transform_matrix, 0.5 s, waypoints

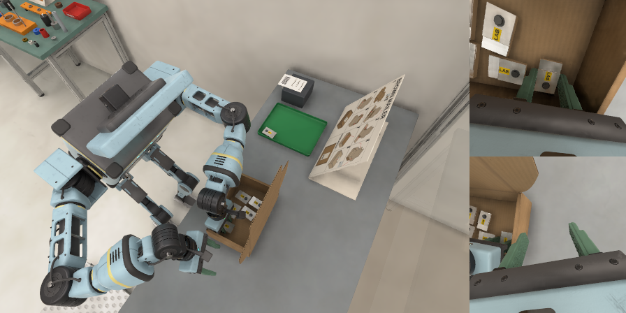R 604 -180 948, 43 23 -88, 45 -89 -1, 70. L 546 -49 841, 13 1 -99, 11 -99 0, 36. Base. Camera 814 -254 1864, -34 39 -86, 82 56 -7
right matrix: 0.785 0.449 0.426 0.604 0.387 -0.894 0.228 -0.180 0.483 -0.014 -0.875 0.948; gripper: 0.070
left matrix: 0.985 0.107 0.135 0.546 0.106 -0.994 0.012 -0.049 0.135 0.002 -0.991 0.841; gripper: 0.036
base: 0.000 0.000 0.000

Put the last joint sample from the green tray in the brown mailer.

right matrix: 0.785 0.449 0.426 0.604 0.387 -0.894 0.228 -0.181 0.483 -0.014 -0.875 0.948
left matrix: 0.985 0.105 0.134 0.545 0.105 -0.994 0.013 -0.050 0.134 0.001 -0.991 0.837; gripper: 0.051
